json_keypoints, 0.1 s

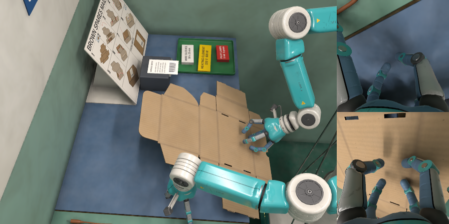R 420 -13 798, 77 2 -64, -47 70 -54, 45, tips 0 -29 123, 29 0 123, 0 30 123, -28 0 123. L 642 218 804, 5 -17 -98, 94 35 -1, 15, tips 0 15 123, 96 0 109, 0 -14 123, -93 0 111. Base. Camera 641 736 1821, 5 -64 -77, -100 -7 0
{"right": {"points": [328.3, -15.0, 874.9, 435.4, -35.8, 815.4, 405.0, 9.8, 780.2], "thumb": [0.0, -28.8, 123.3], "index": [29.0, 0.0, 122.9], "middle": [0.0, 29.6, 123.3], "ring": [-28.1, 0.0, 123.2]}, "left": {"points": [636.1, 238.5, 922.3, 659.0, 224.1, 804.1, 625.9, 211.6, 804.5], "thumb": [0.0, 14.6, 123.4], "index": [96.3, 0.0, 108.5], "middle": [0.0, -14.1, 123.1], "ring": [-93.3, 0.0, 111.1]}, "base": [0.0, 0.0, 0.000]}

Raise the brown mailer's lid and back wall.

{"right": {"points": [354.2, -14.7, 880.9, 461.7, -35.7, 821.8, 431.0, 10.4, 786.2], "thumb": [0.0, -29.0, 123.5], "index": [30.5, 0.0, 123.6], "middle": [0.0, 30.2, 123.2], "ring": [-28.4, 0.0, 123.3]}, "left": {"points": [636.4, 239.1, 921.9, 659.1, 224.6, 803.7, 626.2, 212.2, 804.1], "thumb": [0.0, 14.5, 123.3], "index": [96.3, 0.0, 108.6], "middle": [0.0, -14.4, 123.3], "ring": [-96.5, 0.0, 108.0]}}
